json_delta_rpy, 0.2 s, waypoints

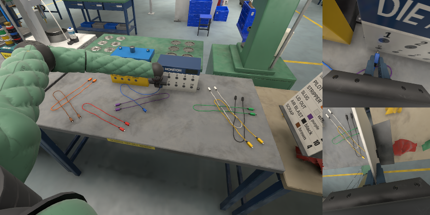R 775 -478 379, -3 20 -98, 13 -97 -20, 4. L 914 309 54, 51 7 -86, 13 -99 0, 12. Base. Head 19 45. Camera 143 24 671, 66 24 -71, 33 -94 -1

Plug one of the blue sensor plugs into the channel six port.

{"right": {"position": {"x": -0.2, "y": -0.1, "z": 3.0}, "rotation": {"roll": 0.4, "pitch": 0.0, "yaw": 0.0}, "grip": 0.00}, "left": {"position": {"x": 7.8, "y": 1.5, "z": 0.8}, "rotation": {"roll": 0.0, "pitch": 0.2, "yaw": 0.0}, "grip": 0.00}}
